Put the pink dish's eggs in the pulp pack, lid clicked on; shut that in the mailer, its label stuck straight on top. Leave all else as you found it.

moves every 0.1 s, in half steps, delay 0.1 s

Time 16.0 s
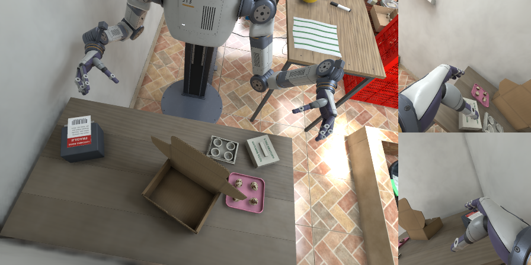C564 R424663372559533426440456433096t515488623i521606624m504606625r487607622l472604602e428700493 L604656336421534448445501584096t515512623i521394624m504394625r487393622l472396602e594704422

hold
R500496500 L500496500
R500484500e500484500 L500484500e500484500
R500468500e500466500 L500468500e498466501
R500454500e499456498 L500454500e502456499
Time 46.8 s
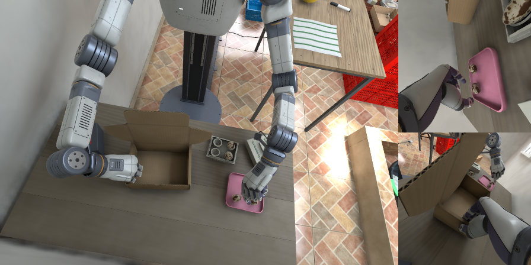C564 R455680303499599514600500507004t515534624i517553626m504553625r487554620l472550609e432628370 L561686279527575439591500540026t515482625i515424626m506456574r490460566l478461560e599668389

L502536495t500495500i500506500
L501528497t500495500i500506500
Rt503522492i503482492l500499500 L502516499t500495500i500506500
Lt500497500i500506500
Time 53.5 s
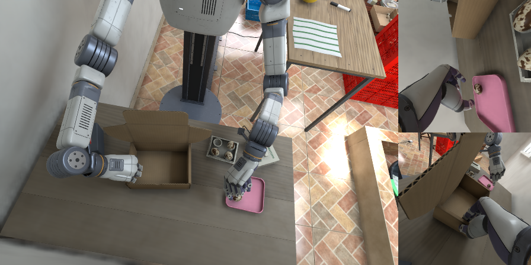C564 R455680303499599514600500507004t513534625i517553626m504553626r487554620l473552609e432628370 L546683283527575440591500541034t515487625i515420626m506457574r490460566l479461559e591671388

L504534494i500505500
L504540494t500495500i500506500
L504536494i500506500
L502528495t500495500i500506500
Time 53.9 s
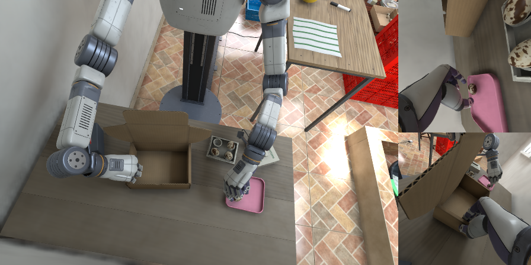C564 R455680303499599514600500507004t513534625i517553626m504553626r487554620l472551609e432628370 L547689282527575440591500541026t515482625i515426626m506457574r490460566l479461559e591671389

L501514497t500495500i500507500
Ri503482492l499499500 Lt500495500i500506500
Lt500494500i500507500
Lt500495499i500505499
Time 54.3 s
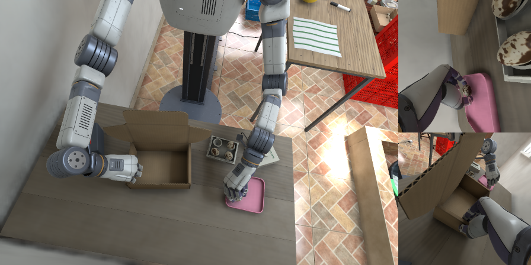C564 R455680303499599514600500507004t513534625i517553626m504553626r487554620l472551609e432628370 L547693281527575440591500541018t515477625i515432626m506457574r490460566l479461559e590672390

Ri501484493l499498500 Lt501491498i501509497m500500498r500500498l500500498
Lt501487497i502513496m500500497r500500497l501500497
L500498500m500500497
Ri497487495l501498499 L500484500t500486496i501513496m500500497r500500497l501499497
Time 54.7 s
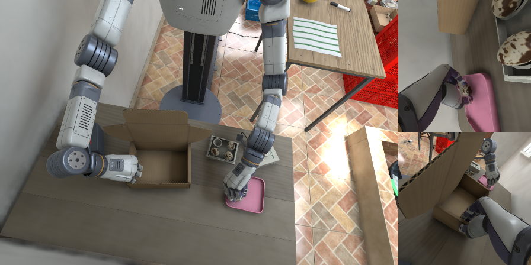C564 R455680302499599514600500507004t516533625i524552626m504553625r487554620l471550609e432628370 L547693281527575440591500541016t515477625i516434626m506457572r490460564l479461557e590672390

L499464503m500500497r500500497e500496494
L495448519500506500500t500486497m500500497l500500498e509494496
Ri497486494m500497499l502498499 L488444539503514501500t501486497m500500497r500499497l500500498e523494504
L485452564504522500500e536494515
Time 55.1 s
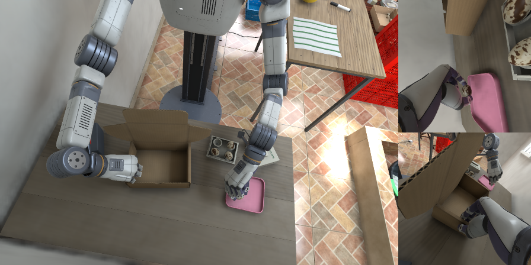C564 R455680303499599514600500507004t516533625i522553626m504553625r487554620l471550609e432628370 L546685284526575439592500538016t515476624i515434625m506456568r490460561l479460554e593671389

L482466583506530500500i502513497m500500497r500499497l500499498e544496528
Rt499522492i498485493l503498499 L478478595507534501500
L477486598507534501500
L475498599507534501500m500499498r500499498l500499499
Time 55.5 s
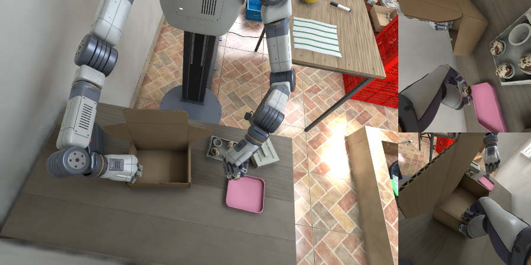C564 R455680303499599514600500507005t515534625i520553626m504553626r487554620l471550609e432628370 L542678299514577438598499521016t515476624i515434626m507456565r490459558l478459552e600670394

Ri501483493 L475510599507534501500
L476522596507534501500e534498547
L478530591507532501500e529500546
L481528575505528502500e524498538
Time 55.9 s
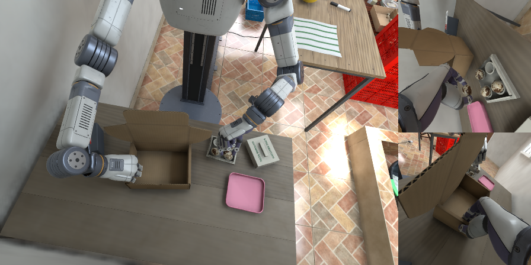C564 R455680303499599514600500507004t514534625i517553626m504553626r487554620l472550609e432628370 L536680320498580440600499496017t515476624i515434626m507455563r490458556l478458551e608669403

L485524560504522500500
Ri502483492l501499499 L491514536504512500500
L496506517502506499500
Ri500484493 L497502503
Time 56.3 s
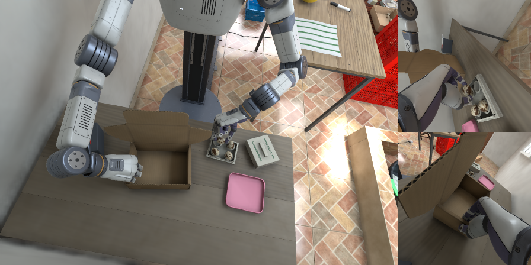C564 R455680303499599514600500507004t516533625i524552626m504553626r487554620l473550609e432628370 L533684333489582444598500480017t515476624i515434626m507455563r490458556l478458551e613668410

Ri494493497l499499500
hold
Rt500524491i494491496 L500500500
Ri497487494l501497499 L500502500
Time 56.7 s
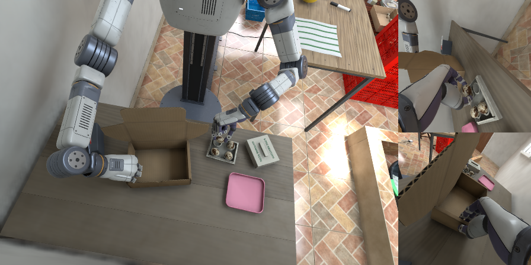C564 R455680303499599514600500507005t514533625i523552626m504553626r487554620l473552609e432628370 L532684333488582444598500480017t515476624i515434626m507455563r490458556l478458551e613668410

L500506500
Rt502521492i498485493l502497499 L500512500
L500518500
L500522500
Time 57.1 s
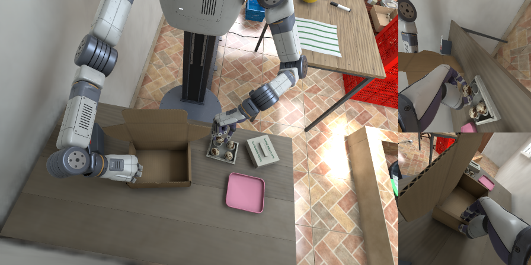C564 R455680302499599514600500507005t514534625i522553626m504553626r487554620l472551609e432628370 L532686333488582444598500480017t515476624i515434626m507455563r490458556l478458551e613669410

L500520500
L500516500
hold
hold
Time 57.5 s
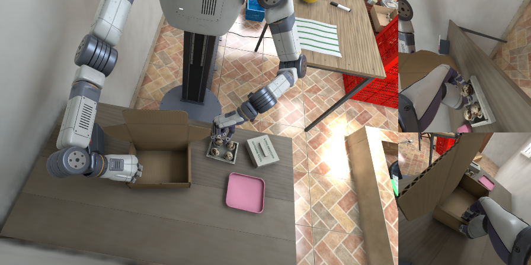C564 R455680303499599514600500507005t514533624i520553625m504553626r487554620l472551609e432628370 L532690333488582444598500480017t515476624i515434626m507455563r490458556l478458551e612669412

hold
Lt500493499i501507499
Rt504522493m500496498l503498499 L500494500t499500500i500501500
L500472500t500502500i500498500
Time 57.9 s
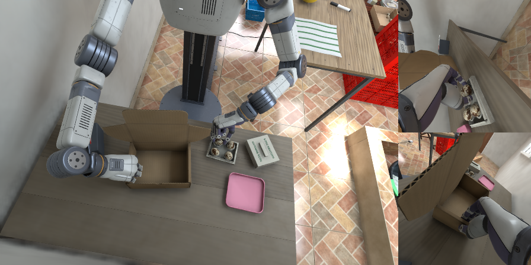C564 R455680303499599514600500507005t514533624i520553625m504553626r487554620l472551609e432628370 L532690333488582444598500480017t515476624i515434626m507455563r490458556l478458551e612669412

L499450498t500504500i500496500
L499438498t500504500i500495500e500492474
L500440500i500495500m500500501r500500501l500500501e498492475
Rt504522492l501499499 L500462500t500499500m500501505r500500503
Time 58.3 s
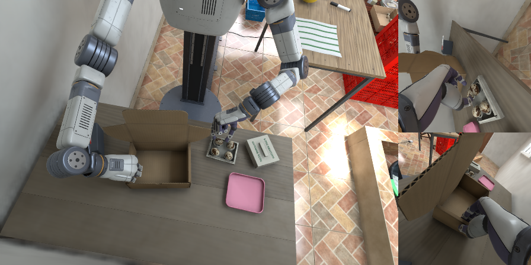C564 R455680303499599514600500507005t514533625i520553625m503553626r487554620l473551609e432628370 L532681333488582444598500480023t515480625i515430626m507455563r490458556l478458551e613668408

Lm500500506r500501504l501502505
Li500500499m500500506r500502507l501501503
Lm500500506r500501505l501503504
Lr500500501l500500502
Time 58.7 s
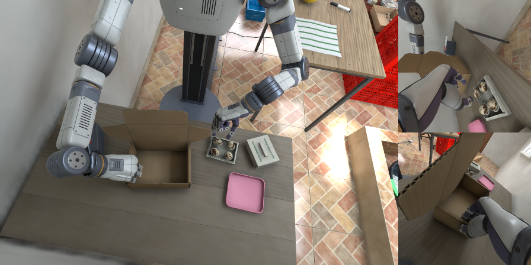C564 R455680303499599514600500507004t514534625i520553625m503553626r487554620l473551609e432628370 L532676333489582444598500480023t515480625i515427626m507456569r490459561l478460555e613667406

Lt500503500i500495501m499500505r500500499
Lt500513502i500485502m499496524r500505509l501501505
Ri500485494l500499500 Lt500524500i502478501m497474544r498493540l501501526
Lt501528498i505475498m496448546r497456558l498479547
